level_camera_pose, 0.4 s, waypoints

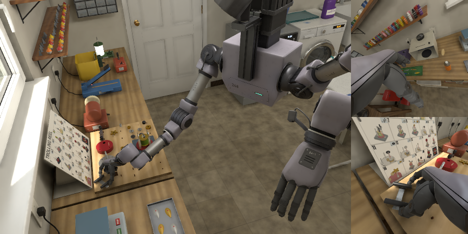R -434 1091 1002, -34 87 -37, -68 4 73, 46, tips 15 5 124, 24 87 125, 5 43 74, -11 40 66, -27 38 60. L 235 571 447, 0 100 0, 69 0 73, 96, tips 15 12 123, 26 -105 124, 5 -106 125, -16 -106 122, -40 -102 103. Base. Camera 1127, -4 59 81, 100 7 0
R391773501466587463432504573046t500500500i500500500m500500500r500500500l500500500 L559643362500600500569500573096t500500500i500500500m500500500r500500500l500500500 B500500500

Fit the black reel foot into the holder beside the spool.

R391773501466587463432504573028t500510500i499490500m500500498r500500498l500500498
